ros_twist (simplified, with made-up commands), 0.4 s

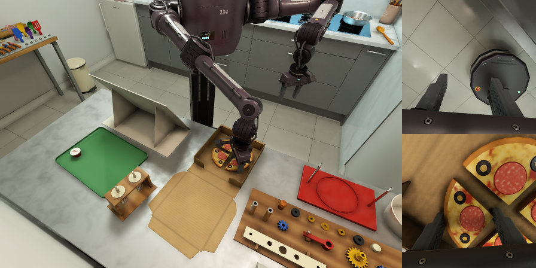R 612 -4 19, 0 0 -100, -100 1 0, 65. L 381 308 152, 0 0 -100, 0 -100 0, 60. Base. Camera 1080 -260 750, -67 14 -73, 21 98 0

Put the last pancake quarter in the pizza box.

right_twist: {linear: {x: 0.001, y: -0.001, z: -0.003}, angular: {x: 0.00, y: 0.00, z: 0.00}}
right_gripper: {position: 0.084}
left_twist: {linear: {x: 0.000, y: 0.000, z: 0.000}, angular: {x: 0.00, y: 0.00, z: 0.00}}
left_gripper: {position: 0.060}
cmd_vel: {linear: {x: 0.000, y: 0.000}, angular: {z: 0.000}}
